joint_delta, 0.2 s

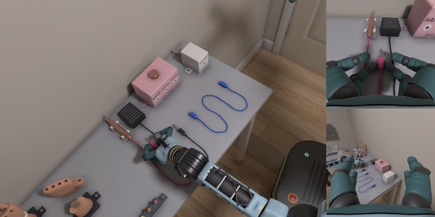R joints 11 29 17 141 -108 67 -99, 467 -179 1173, 74 67 -10, 67 -74 -1, 112, tips 19 -66 131, 19 66 131, -19 66 131, -19 -66 131. L joints 29 38 -26 75 48 -36 85, 685 317 849, 81 -19 -56, -23 -97 0, 36, tips 19 26 111, 19 -26 111, -19 -19 131, -19 19 131. Torso joints 679. Base. Camera 363 552 1726, 35 -36 -86, -87 -46 -16

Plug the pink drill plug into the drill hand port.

L500500500500500500500501t500500500i500500500m500516495r500484495 B500500500
